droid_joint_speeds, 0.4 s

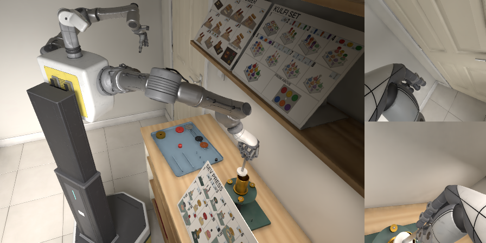R joints 76 137 -116 96 -110 43 -104, 185 -813 311, 0 0 -100, 8 -100 0, 1, tips 17 40 134, 26 56 135, 7 59 135, -11 47 60. L joints 97 47 -71 91 -112 93 -97, 662 81 488, 0 0 -100, -94 -35 0, 104, tips 9 10 133, 25 -112 135, 6 -113 135, -11 -113 131. Torso joints 924. Base. Camera -654 -960 1083, 70 40 -59, 49 -87 1

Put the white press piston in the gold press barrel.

[-0.01, -0.01, -0.02, -0.09, 0.09, -0.04, -0.08, 1.00, 0.000, 0.000, 0.000, 0.000, 0.000, 0.000, 0.000, 0.000, 0.000, 0.000, 0.000, 0.000, 0.00, 0.00, 0.00, 0.00, 0.00, 0.00, 0.00, 0.00, 0.000, 0.000, 0.000, 0.000, 0.000, 0.000, 0.000, 0.000, 0.000, 0.000, 0.000, 0.000, 0.000, 0.000, 0.000, 0.000]
